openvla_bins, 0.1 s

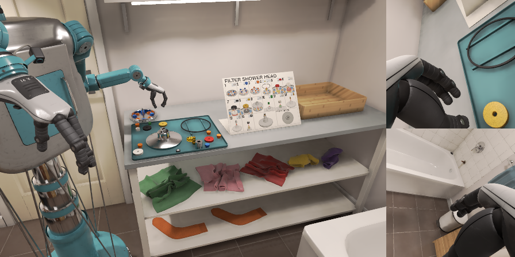R -222 43 434, 3 88 47, 88 20 -43, 96, tips 15 -12 123, 21 106 124, 4 106 125. L -189 -130 1414, 2 88 47, -87 25 -43, 28, tips 15 -26 125, 24 -68 126, 7 -68 125. Base. Camera 1465, -3 -88 -47

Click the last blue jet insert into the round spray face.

128 128 128 128 128 128 255 128 128 128 128 128 128 128 128 128 143 134 114 128 121 124 75 128 128 128 128 128 128 128 128 128 128 128 128
